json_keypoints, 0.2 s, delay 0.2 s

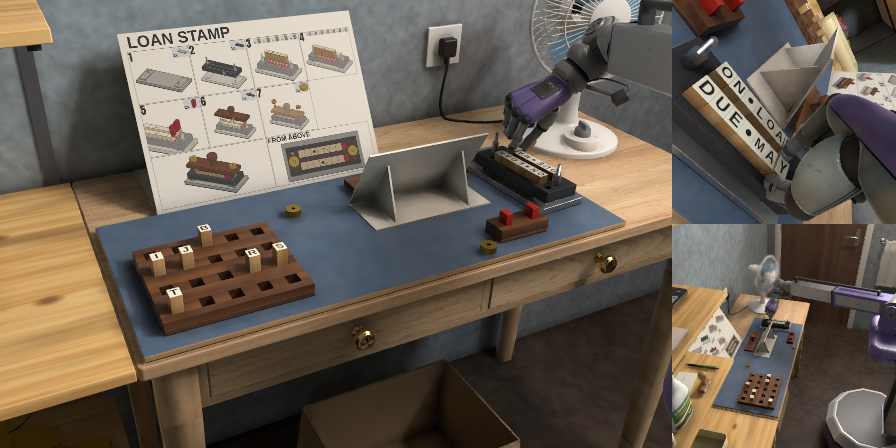R 779 -129 64, 28 11 -95, -13 99 8, 0, tips 15 35 122, 16 64 122, 7 33 70, -8 29 65, -17 31 57. Base. Camera -160 612 566, 80 -33 -50, -38 -93 1
{"arm": {"points": [744.7, -141.9, 178.0, 779.9, -138.8, 62.9, 777.4, -119.1, 64.4], "thumb": [15.4, 35.1, 121.7], "index": [15.6, 63.8, 122.5], "middle": [6.7, 32.7, 70.0], "ring": [-7.9, 28.7, 64.7], "little": [-16.9, 30.7, 56.7]}, "base": [0.0, 0.0, 0.000]}

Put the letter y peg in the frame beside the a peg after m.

{"arm": {"points": [744.6, -145.1, 187.1, 779.9, -142.4, 71.9, 777.3, -122.0, 73.5], "thumb": [15.3, 32.6, 121.8], "index": [15.6, 64.6, 122.4], "middle": [6.7, 32.9, 69.6], "ring": [-8.9, 28.7, 64.7], "little": [-15.7, 30.9, 57.4]}, "base": [0.1, 0.1, 0.000]}
